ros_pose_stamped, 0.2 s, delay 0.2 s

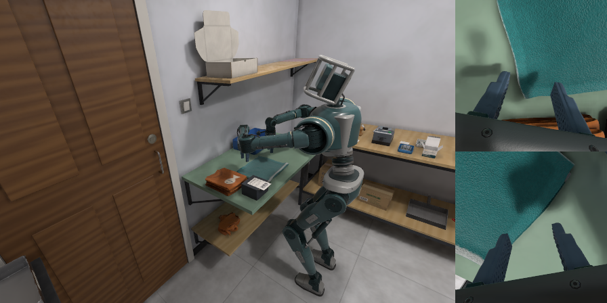R 449 -85 93, 1 -1 -100, 76 -65 1, 52. L 523 126 92, 0 1 -100, -93 38 1, 52. Base. Camera -296 1209 806, 60 -67 -43, -76 -64 -7
right_pose: {position: {x: 0.4493, y: -0.0845, z: 0.0929}, orientation: {x: 0.907, y: 0.420, z: 0.004, w: 0.006}}
right_gripper: {position: 0.0516}
left_pose: {position: {x: 0.5229, y: 0.1258, z: 0.0925}, orientation: {x: -0.557, y: 0.830, z: 0.007, w: 0.002}}
left_gripper: {position: 0.0524}
base: {forward: 0.0000, left: 0.0000, turn_left: 0.000}

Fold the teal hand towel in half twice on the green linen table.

right_pose: {position: {x: 0.3886, y: -0.0733, z: 0.0957}, orientation: {x: 0.981, y: 0.192, z: 0.005, w: 0.004}}
left_pose: {position: {x: 0.5097, y: 0.0781, z: 0.0962}, orientation: {x: -0.442, y: 0.897, z: 0.007, w: 0.003}}
base: {forward: 0.0000, left: -0.0001, turn_left: 0.000}
